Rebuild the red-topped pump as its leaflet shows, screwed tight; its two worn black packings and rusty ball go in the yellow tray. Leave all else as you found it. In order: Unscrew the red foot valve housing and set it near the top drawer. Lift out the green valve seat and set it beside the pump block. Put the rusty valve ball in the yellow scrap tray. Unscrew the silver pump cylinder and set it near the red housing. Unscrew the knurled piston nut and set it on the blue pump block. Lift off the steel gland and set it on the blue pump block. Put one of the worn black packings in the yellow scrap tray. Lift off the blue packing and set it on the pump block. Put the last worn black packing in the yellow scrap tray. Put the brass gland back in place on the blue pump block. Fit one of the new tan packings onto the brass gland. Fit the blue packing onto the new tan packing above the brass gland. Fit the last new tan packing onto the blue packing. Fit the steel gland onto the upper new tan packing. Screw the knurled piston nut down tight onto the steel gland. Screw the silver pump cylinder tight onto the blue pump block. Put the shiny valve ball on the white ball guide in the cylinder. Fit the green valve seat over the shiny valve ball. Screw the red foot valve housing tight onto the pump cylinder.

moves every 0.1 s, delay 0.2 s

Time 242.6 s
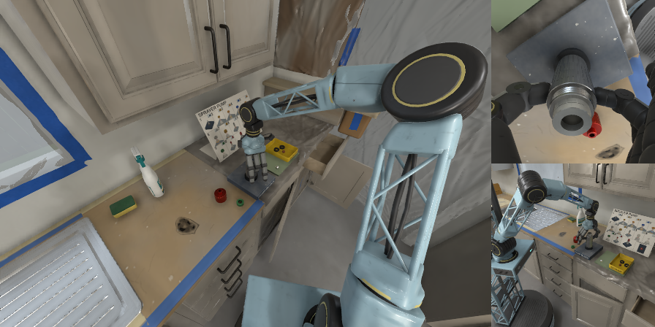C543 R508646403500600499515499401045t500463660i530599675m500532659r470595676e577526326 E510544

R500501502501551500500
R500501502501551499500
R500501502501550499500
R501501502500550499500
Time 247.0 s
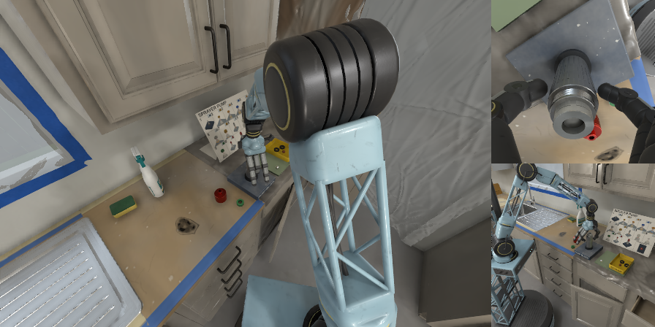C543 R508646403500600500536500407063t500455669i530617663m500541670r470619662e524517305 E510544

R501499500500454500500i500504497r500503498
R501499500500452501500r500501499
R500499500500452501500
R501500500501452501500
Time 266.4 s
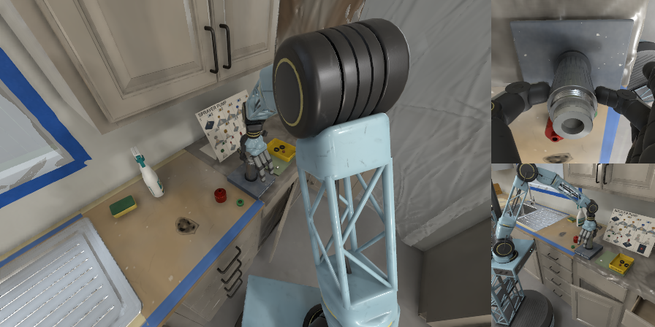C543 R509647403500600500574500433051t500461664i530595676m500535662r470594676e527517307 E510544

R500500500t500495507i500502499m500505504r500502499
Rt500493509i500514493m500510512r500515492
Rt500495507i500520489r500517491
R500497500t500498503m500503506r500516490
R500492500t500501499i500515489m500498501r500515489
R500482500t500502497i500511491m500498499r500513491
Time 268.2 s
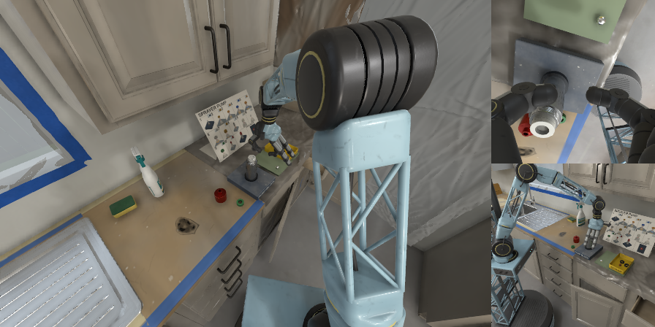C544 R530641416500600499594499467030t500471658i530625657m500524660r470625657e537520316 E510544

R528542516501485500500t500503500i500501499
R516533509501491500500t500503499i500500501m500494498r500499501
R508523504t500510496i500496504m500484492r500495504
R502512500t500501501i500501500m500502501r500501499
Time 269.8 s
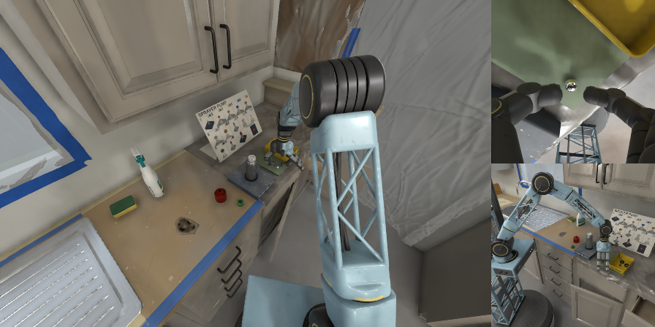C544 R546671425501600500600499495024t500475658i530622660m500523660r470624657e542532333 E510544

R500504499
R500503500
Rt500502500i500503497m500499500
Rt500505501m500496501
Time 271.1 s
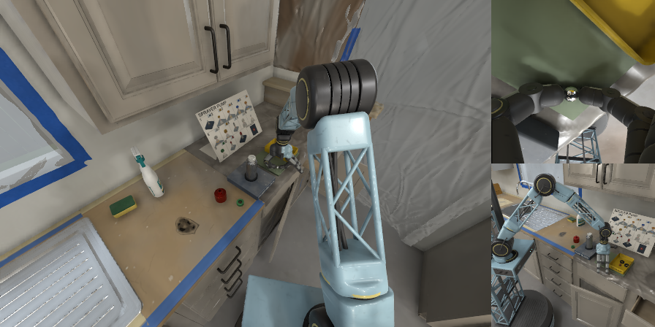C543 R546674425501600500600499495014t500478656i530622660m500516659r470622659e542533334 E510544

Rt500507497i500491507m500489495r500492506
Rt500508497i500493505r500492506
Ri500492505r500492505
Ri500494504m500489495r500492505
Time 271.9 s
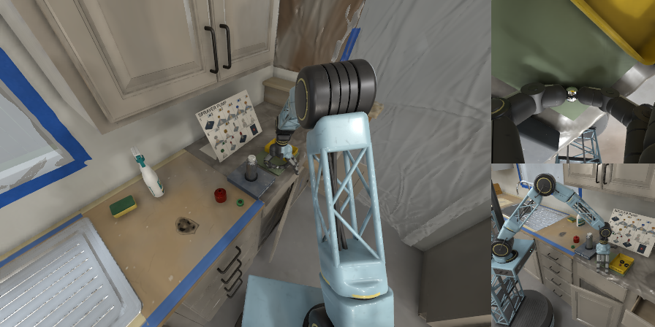C543 R546673425501600500600499495012t500480657i530611668m500515659r470603672e541533334 E510544

R497471499500495501500t500507497i500495503r500495502
R494460497500488500500i500496502r500496502
R489453494500478500500i500494503
R482451490500466500500
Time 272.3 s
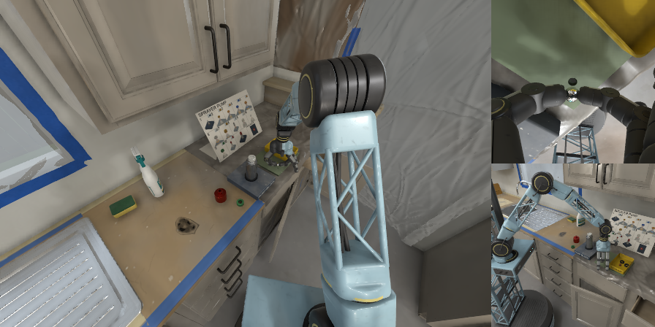C544 R545664424501600500600499502012t500480657i530605672m500516659r470596676e542528329 E510544

R477450487499456500500i500495502
R473451485499449500500i500495502
R471452485499447500500
R472456484499446500500i500496502
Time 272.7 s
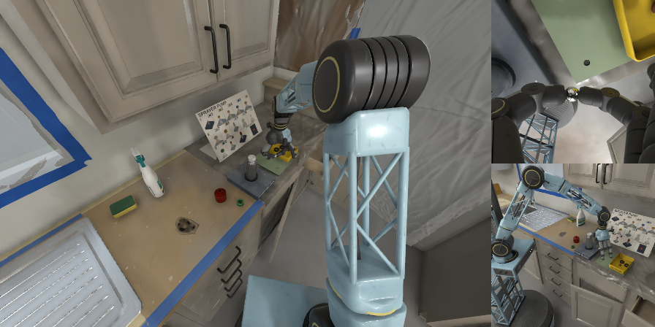C543 R536644419501600501583499555012t500480657i530598675m500516659r470595676e546520318 E510544

R473463484499446500500
R472475484499446501500
R472486485499447501500
R472495485499447500500
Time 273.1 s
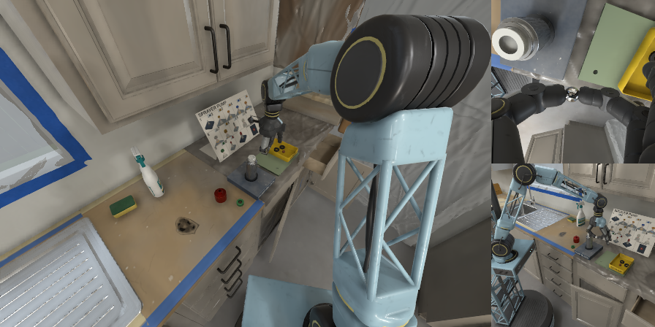C543 R525629413501600501523499597012t500480657i530595676m500516659r470595676e549514309 E510544

R473501485499446500500
R474504485499449500500
R477505487500454500500
R482504489500464500500
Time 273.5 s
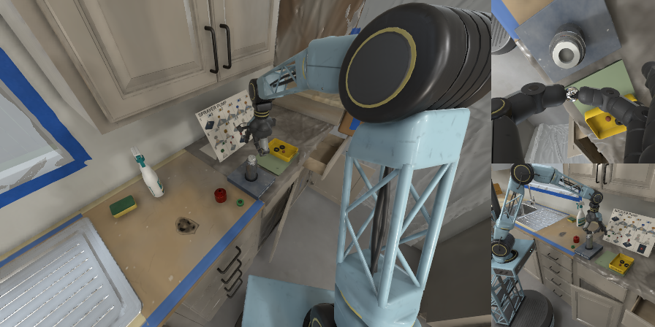C544 R514628407501600500452500588012t500480657i530594677m500516659r470595676e550513307 E510544

R487503493500476501500
R494501496499487501500
R498501498
R500500500500499500500
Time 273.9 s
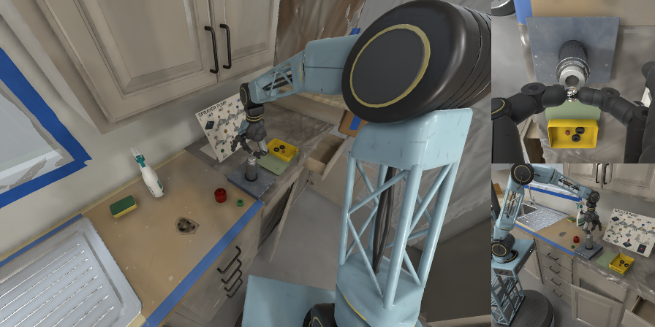C543 R508630404501600500423500563012t500480657i530594677m500516659r470595676e551513307 E510544

R500500500
hold
hold
R500501499
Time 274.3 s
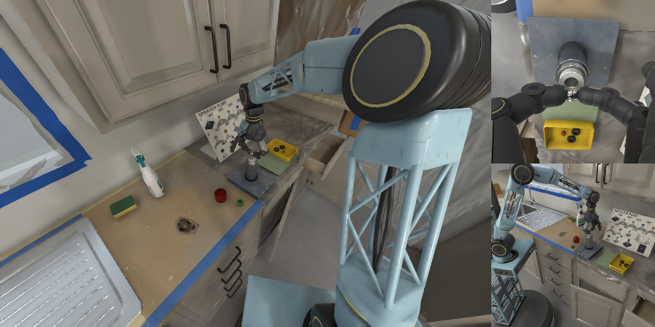C543 R508630404501600500422500563012t500480657i530594677m500516659r470595677e551513307 E510544

R500503498
R500505498
R500507499t500505498m500491496
R500507500t500502500m500497499
R500506500t500499500m500500499
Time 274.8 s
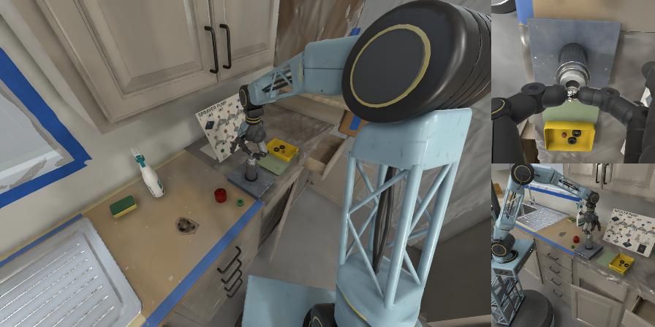C543 R508632403501600500422500563012t500480657i530594677m500516659r470595676e551513307 E510544

Rm500501500
Rt500499499
Rt500499499m500501499
Rt500497500i500502499m500503500r500502499
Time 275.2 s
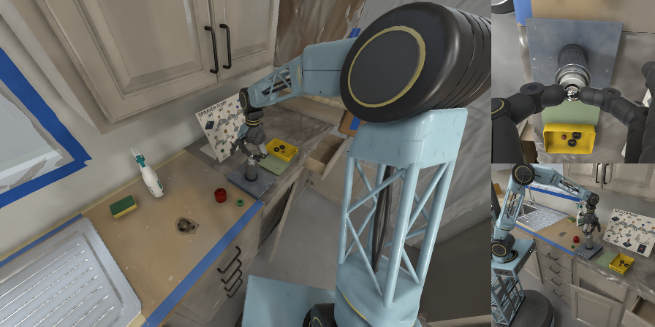C543 R508633403501600500422500563015t500478657i530594677m500517660r470595677e551514308 E510544

Ri500514493m500505500r500514493
Ri500519489m500504501r500519489
R500496500t500499501i500518489r500518489
R500490500500499501500i500515489r500515489
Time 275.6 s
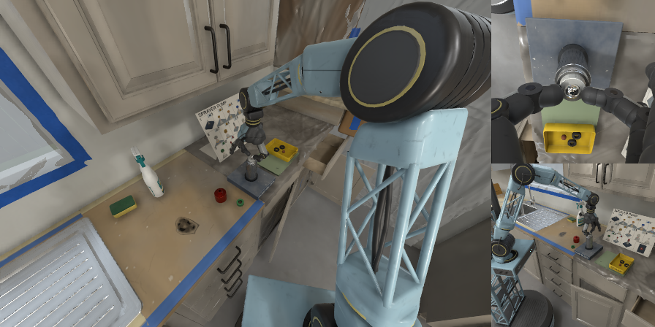C543 R508633403501600500422500563022t500476657i530606671m500521660r470606671e551514308 E510544

R499484498500495501500t500497500i500512491m500503500r500512491
R498480494500487500500t500494500i500509493m500507500r500508493
R495483488500476500500t500493500m500508500
R493491482500464500500r500501499
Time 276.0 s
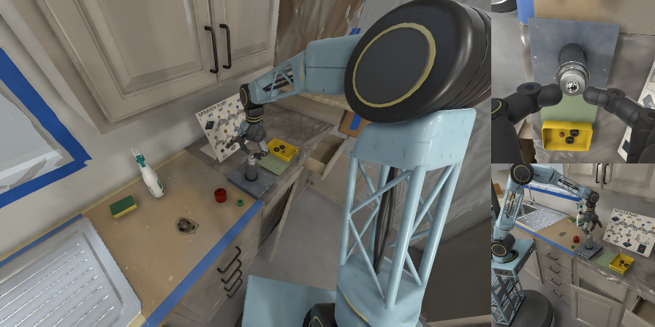C544 R508628402500600500417500556028t500473657i530623659m500524660r470623658e552512305 E510544

R493498478500455500500r500503497
R492499477500451500500r500503497
R491500475500450500500r500505496
R491504475500450500500r500503497
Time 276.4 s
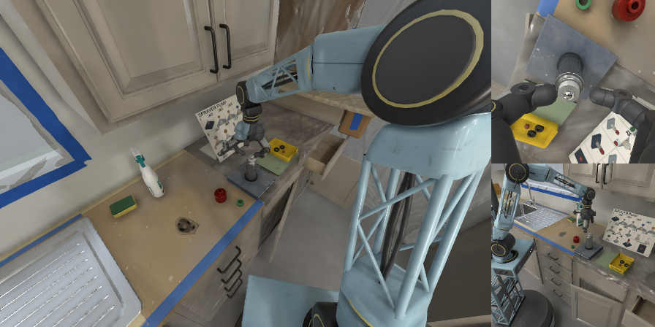C544 R505625394500600500400500503038t500469657i530624657m500530660r470620661e554510300 E510544

R491509476500450500500
R491519476500449500500r500505496
R490529475499448500500r500505496
R490540474500447500500
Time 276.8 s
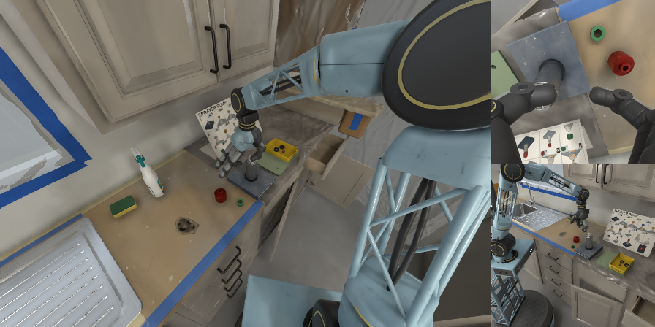C543 R501629384500600501422500437039t500468657i530624657m500530660r470620661e556508297 E510544

R490547474500446500500e511508519
R491550474500448500500e511511524
R492550477500452501500
R493547482500463501500
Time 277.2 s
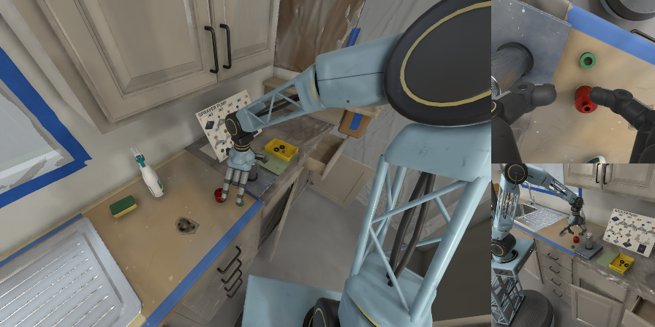C543 R497647374501600500485500401039t500468657i530624657m500530660r470624657e560511303 E510544

R495542487500474501500
R498532493500486500500
R499521497
R500509499500499500500
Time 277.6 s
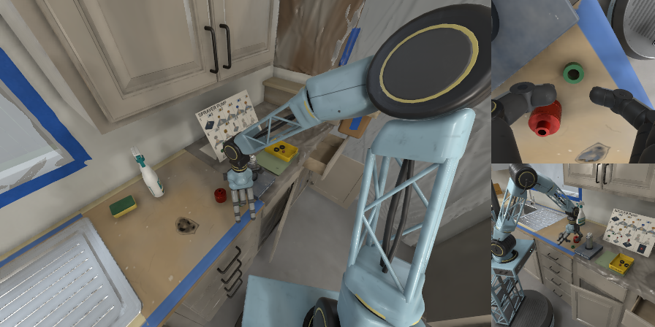C544 R495664368500600500526500403039t500468657i530624657m500530660r470624657e561517314 E510544

hold
hold
hold
hold
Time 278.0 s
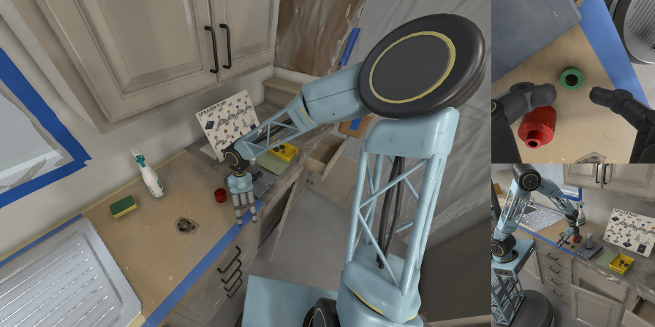C543 R495666368500600500527500404039t500468657i530624657m500530660r470624657e561518316 E510544

R500507501
R500514501
R500518501
R501515500t500502500m500498500
R501510499t500505500m500495500
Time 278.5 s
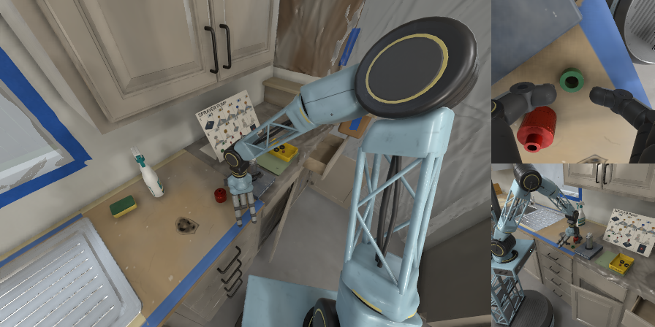C544 R495670369500600500527500404039t500468657i530624657m500530660r470624657e560520319 E510544

R500506500
Rt500504500m500495500
Rm500495500
Rt500502500m500495500
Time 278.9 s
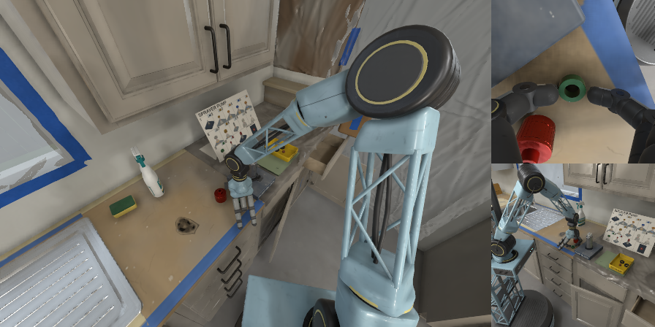C544 R495674369500600500527500404030t500472657i530624657m500526660r470624657e559521321 E510544

Rt500503500m500495500
Rt500500499m500498499
Rt500502498i500497502m500494497r500497503
Rt500504497i500493506m500491495r500493506
Ri500493506r500493506
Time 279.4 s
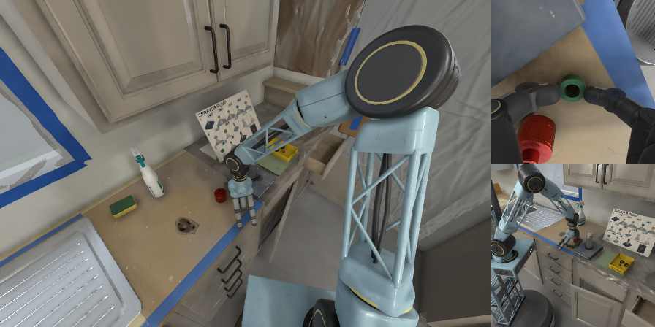C543 R495674369500600500527500404026t500473658i530623658m500522660r470624658e559521321 E510544

Rt500507498i500492506m500490496r500492506
R500495500i500492506r500492506
R500488499t500507497i500492506r500492506
R500476499i500492505r500492505
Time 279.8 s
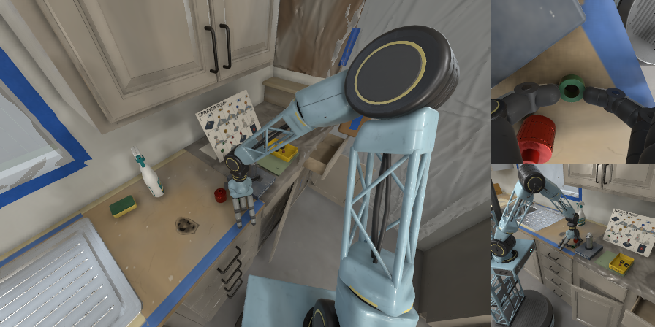C544 R495673369500600500527500404026t500473658i530614666m500522660r470614666e560521321 E510544

R501466500i500493504r500493505
R501457501
R500453501i500494503r500496502
R500451503i500493503r500501499
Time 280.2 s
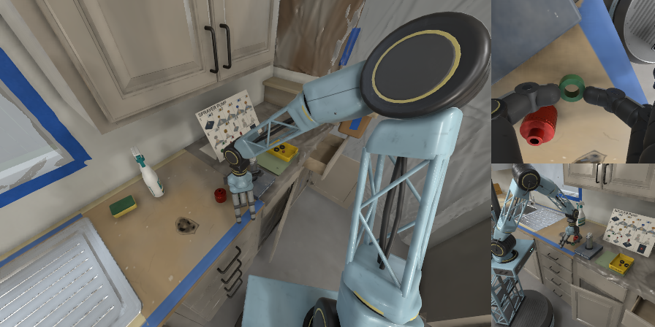C543 R496661369500600500527500404026t500473658i530605671m500522660r470607671e562516312 E510544

R503451508500501500500
R508451520500502500500i500494503r500498501
R513452532500503500500
R518455547499504500500
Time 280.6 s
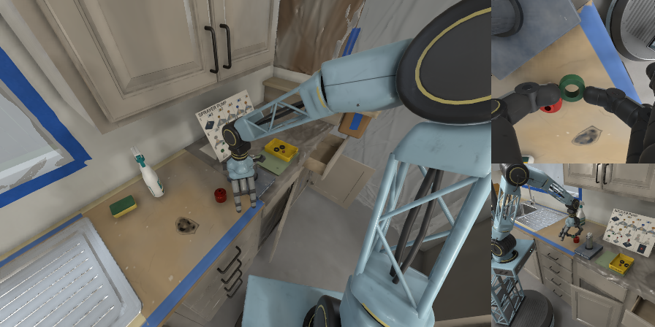C543 R497641372500600501525501403026t500473658i530598675m500522660r470606671e564510301 E510544

R522459557499505500500i500498501r500497502
R523470558500505500500
R520482551500505500500
R514494536r500500499
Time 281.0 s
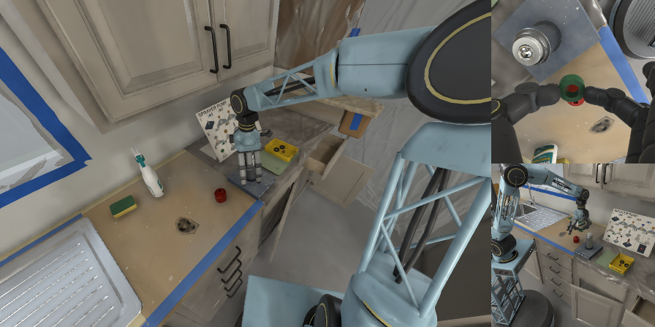C544 R504625392500600500520500402026t500473658i530595676m500522660r470602674e568513305 E510544

R509502524500502499500
R504504511501501499500r500500499
Rr500496502
Rr500494503
